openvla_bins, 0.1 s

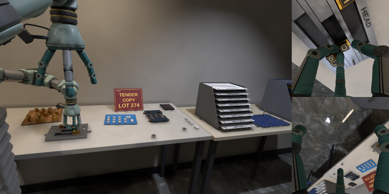R -209 -36 452, -6 96 29, -43 -29 86, 142, tips 0 -82 147, 71 41 147, -71 41 147. L -422 176 970, -9 93 37, -26 -38 89, 23, tips 0 35 147, 10 -6 146, -10 -6 147. Base. Camera 519, 6 -96 -29

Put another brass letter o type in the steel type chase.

128 128 128 128 128 128 255 128 128 128 128 128 128 128 128 128 117 120 136 128 125 126 41 128 127 128 128 128 128 128 128 128 128 128 128
